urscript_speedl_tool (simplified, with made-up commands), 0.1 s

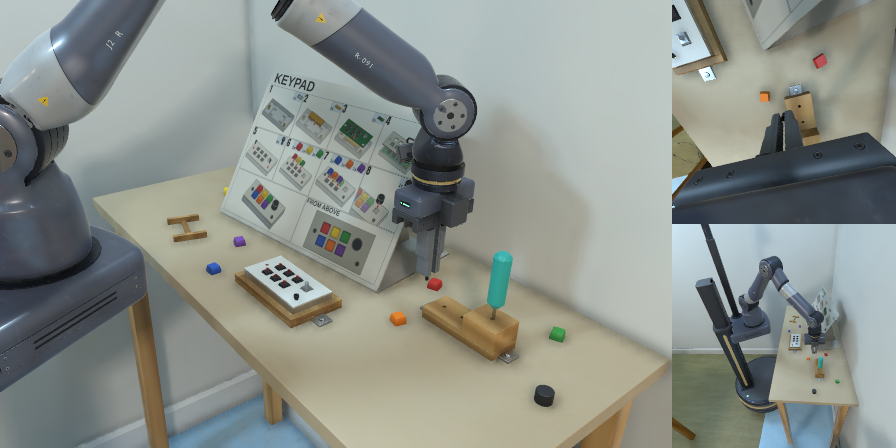R 135 416 748, -1 100 0, 77 0 64, 6. Camera 1308, 1 43 90, 100 -1 0

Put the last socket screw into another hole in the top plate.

speedl(in_tool([0.235, -0.084, -0.014, 0.00, -0.01, -0.96]), a=5)
rq_move(246)
